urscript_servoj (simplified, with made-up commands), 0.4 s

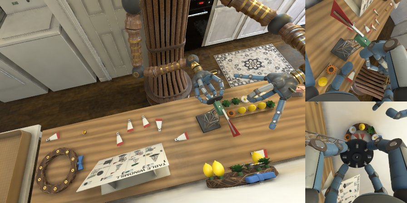R joints 35 23 -94 120 -53 -70 107, 666 82 1038, 100 8 -2, 7 -70 71, 69, tips 0 -42 178, 48 1 179, 0 47 179, -45 1 179. L joints 53 71 -69 86 111 -81 124, 760 202 1112, 4 -76 -64, 5 -64 77, 30, tips 0 24 163, 146 0 158, 0 -25 163, -146 0 157. Torso joints 334. Base. Camera 989 -268 1754, -47 2 -88, 20 98 -9
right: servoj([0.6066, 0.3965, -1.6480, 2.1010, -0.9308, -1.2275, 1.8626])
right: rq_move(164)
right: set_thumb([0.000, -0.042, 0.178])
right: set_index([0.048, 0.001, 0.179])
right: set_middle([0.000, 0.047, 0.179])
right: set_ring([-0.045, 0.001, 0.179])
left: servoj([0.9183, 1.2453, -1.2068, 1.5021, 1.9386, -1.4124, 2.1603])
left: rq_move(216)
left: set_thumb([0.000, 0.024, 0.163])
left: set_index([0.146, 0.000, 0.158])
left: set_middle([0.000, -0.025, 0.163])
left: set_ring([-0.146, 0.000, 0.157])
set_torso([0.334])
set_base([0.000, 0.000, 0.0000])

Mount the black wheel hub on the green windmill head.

right: servoj([0.5780, 0.4063, -1.6079, 2.0812, -0.9162, -1.2161, 1.8658])
right: rq_move(183)
right: set_thumb([0.000, -0.027, 0.172])
right: set_index([0.023, 0.000, 0.170])
right: set_middle([0.000, 0.023, 0.170])
right: set_ring([-0.021, 0.000, 0.170])
left: set_thumb([0.000, 0.024, 0.162])
left: set_index([0.145, 0.000, 0.158])
left: set_middle([0.000, -0.025, 0.162])
left: set_ring([-0.146, 0.000, 0.158])
